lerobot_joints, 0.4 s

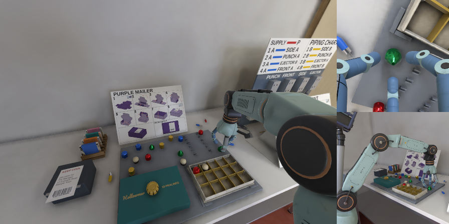R joints 7 19 77 2 72 -111, 531 -62 910, -1 0 -100, -23 97 0, 43, tips 0 -29 147, 26 14 147, -26 15 146. Torso joints 96. Base. Camera 88 210 1367, 86 0 -51, 0 -100 0
{"j1.pos": 7.2, "j2.pos": 19.0, "j3.pos": 77.4, "j4.pos": 1.7, "j5.pos": 71.7, "j6.pos": -111.0, "grip.pos": 30, "thumb_x.pos": 0.0, "thumb_y.pos": -29.0, "thumb_z.pos": 146.7, "index_x.pos": 25.8, "index_y.pos": 14.4, "index_z.pos": 146.7, "middle_x.pos": -25.7, "middle_y.pos": 14.7, "middle_z.pos": 146.4, "t1.pos": 95.6, "forward.pos": 0.0, "left.pos": 0.0, "turn_left.pos": 0.0}

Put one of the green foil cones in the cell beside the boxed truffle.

{"j1.pos": 7.2, "j2.pos": 19.6, "j3.pos": 79.9, "j4.pos": 1.8, "j5.pos": 68.4, "j6.pos": -110.3, "grip.pos": 21, "thumb_x.pos": 0.0, "thumb_y.pos": -21.5, "thumb_z.pos": 146.6, "index_x.pos": 18.8, "index_y.pos": 11.6, "index_z.pos": 146.7, "middle_x.pos": -20.7, "middle_y.pos": 12.2, "middle_z.pos": 146.4, "t1.pos": 95.6, "forward.pos": 0.1, "left.pos": 0.0, "turn_left.pos": 0.0}
